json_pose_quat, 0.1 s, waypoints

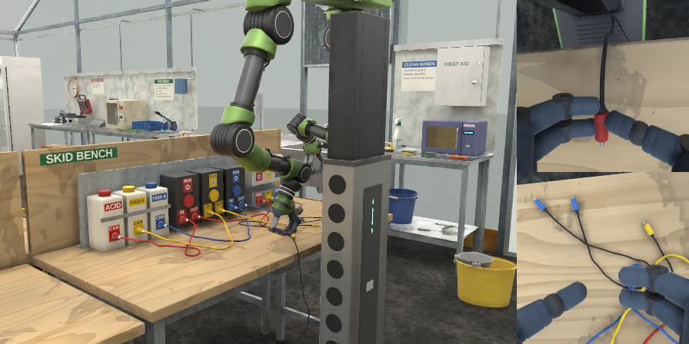R 259 -329 203, -26 0 -97, 0 100 0, 27, tips 0 -23 129, 12 22 130, -12 21 131. L 104 101 51, 5 -15 -99, 18 97 -14, 4, tips 0 10 126, 12 -11 129, -12 -12 130. Base. Camera -920 1420 546, 65 -74 -16, -75 -66 0
{"right": {"position": [0.259, -0.329, 0.203], "rotation": [0.131, 0.001, -0.991, -0.001], "gripper": 0.027, "thumb": [0.000, -0.023, 0.129], "index": [0.012, 0.022, 0.130], "middle": [-0.012, 0.021, 0.131]}, "left": {"position": [0.104, 0.101, 0.051], "rotation": [0.033, 0.091, 0.993, -0.071], "gripper": 0.004, "thumb": [0.000, 0.010, 0.126], "index": [0.012, -0.011, 0.129], "middle": [-0.012, -0.012, 0.130]}, "base": [0.000, 0.000, 0.000]}

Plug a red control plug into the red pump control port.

{"right": {"rotation": [0.127, 0.002, -0.992, 0.000], "gripper": 0.028, "thumb": [0.000, -0.023, 0.130], "index": [0.012, 0.022, 0.131], "middle": [-0.012, 0.022, 0.131]}, "left": {"position": [0.122, 0.102, 0.079], "rotation": [0.051, 0.093, 0.991, -0.078], "gripper": 0.000, "thumb": [0.000, -0.001, 0.119], "index": [0.012, 0.000, 0.123], "middle": [-0.012, 0.000, 0.124]}}
